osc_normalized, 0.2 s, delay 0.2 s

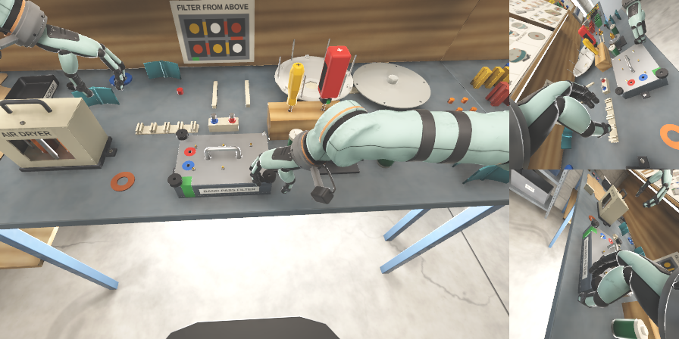R 416 -53 919, -1 0 -100, 48 88 0, 38, tips 12 13 104, 20 65 105, 8 63 105. L 562 263 1053, 0 0 -100, -45 89 0, 40, tips 13 -13 105, 20 -66 105, 5 -66 105. Base. Head -3 46. Camera 142 -2 1347, 59 -3 -81, -5 -100 1

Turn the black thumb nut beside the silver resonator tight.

[0.015, 0.018, 0.001, 0.000, 0.000, 0.000, 0.42, 0.001, 0.052, -0.012, -0.007, -0.019, -0.006, -0.006, -0.028, -0.007, 0.002, -0.003, 0.000, 0.000, 0.000, 0.000, -0.01, 0.000, 0.000, 0.000, 0.000, 0.000, 0.000, 0.000, 0.000, 0.000, 0.002, 0.000, 0.000, 0.000, 0.000]
